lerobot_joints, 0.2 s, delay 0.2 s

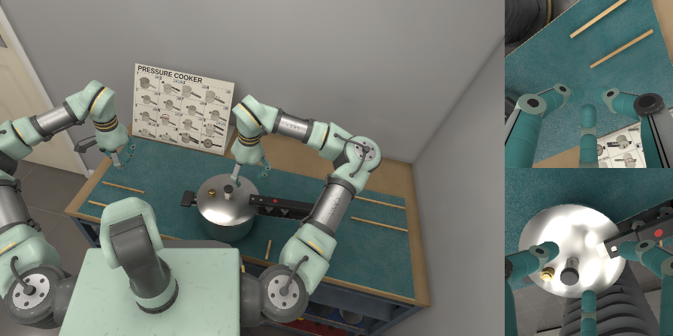R joints 103 39 -85 112 -118 121 8, 442 -165 244, 1 0 -100, -90 -43 -1, 69, tips 0 -43 146, 37 21 146, -37 21 147. L joints 98 42 -82 100 -127 127 87, 498 223 227, 0 0 -100, 30 95 0, 13, tips 0 15 147, 12 -7 146, -13 -8 147. Torso joints 299. Base. Camera -151 -113 976, 64 -7 -76, -3 -100 7
{"right_j1.pos": 103.4, "right_j2.pos": 38.9, "right_j3.pos": -85.4, "right_j4.pos": 112.3, "right_j5.pos": -117.6, "right_j6.pos": 121.0, "right_j7.pos": 8.0, "right_grip.pos": 49, "right_thumb_x.pos": 0.0, "right_thumb_y.pos": -42.9, "right_thumb_z.pos": 146.1, "right_index_x.pos": 37.1, "right_index_y.pos": 21.3, "right_index_z.pos": 146.3, "right_middle_x.pos": -36.7, "right_middle_y.pos": 21.3, "right_middle_z.pos": 146.6, "left_j1.pos": 97.5, "left_j2.pos": 42.2, "left_j3.pos": -82.2, "left_j4.pos": 100.0, "left_j5.pos": -127.1, "left_j6.pos": 126.7, "left_j7.pos": 86.7, "left_grip.pos": 9, "left_thumb_x.pos": 0.0, "left_thumb_y.pos": 14.8, "left_thumb_z.pos": 146.6, "left_index_x.pos": 12.3, "left_index_y.pos": -7.3, "left_index_z.pos": 146.4, "left_middle_x.pos": -12.8, "left_middle_y.pos": -7.7, "left_middle_z.pos": 146.7, "t1.pos": 299.1, "forward.pos": 0.0, "left.pos": 0.0, "turn_left.pos": 0.0}

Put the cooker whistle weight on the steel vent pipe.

{"right_j1.pos": 108.2, "right_j2.pos": 48.4, "right_j3.pos": -92.8, "right_j4.pos": 100.8, "right_j5.pos": -118.2, "right_j6.pos": 121.3, "right_j7.pos": -13.8, "right_grip.pos": 49, "right_thumb_x.pos": 0.0, "right_thumb_y.pos": -42.9, "right_thumb_z.pos": 146.1, "right_index_x.pos": 37.5, "right_index_y.pos": 21.9, "right_index_z.pos": 146.1, "right_middle_x.pos": -36.3, "right_middle_y.pos": 21.4, "right_middle_z.pos": 146.5, "left_j1.pos": 97.5, "left_j2.pos": 42.1, "left_j3.pos": -82.3, "left_j4.pos": 100.0, "left_j5.pos": -127.1, "left_j6.pos": 126.7, "left_j7.pos": 86.7, "left_grip.pos": 9, "left_thumb_x.pos": 0.0, "left_thumb_y.pos": 15.0, "left_thumb_z.pos": 146.9, "left_index_x.pos": 12.2, "left_index_y.pos": -7.1, "left_index_z.pos": 146.3, "left_middle_x.pos": -12.5, "left_middle_y.pos": -7.6, "left_middle_z.pos": 146.6, "t1.pos": 299.1, "forward.pos": 0.0, "left.pos": 0.0, "turn_left.pos": 0.0}
